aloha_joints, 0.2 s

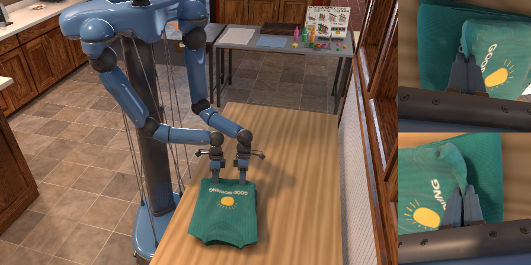R joints -51 18 71 -11 -89 0, 404 119 909, 15 -12 -98, -77 61 -19, 7. L joints 10 -2 94 17 -77 -141, 484 221 908, 30 -24 -92, 72 -58 39, 4. Torso joints 841. Base. Camera 1400 -484 2034, -72 38 -58, 49 87 -4
[0.176, -0.040, 1.640, 0.305, -1.338, -2.455, 0.05, -0.893, 0.316, 1.233, -0.192, -1.554, -0.001, 0.08, 0.841, 0.000, 0.000, 0.000]

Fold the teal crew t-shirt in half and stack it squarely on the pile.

[0.185, -0.047, 1.643, 0.305, -1.337, -2.465, 0.01, -0.901, 0.317, 1.224, -0.188, -1.545, 0.008, 0.08, 0.841, 0.000, 0.000, 0.000]
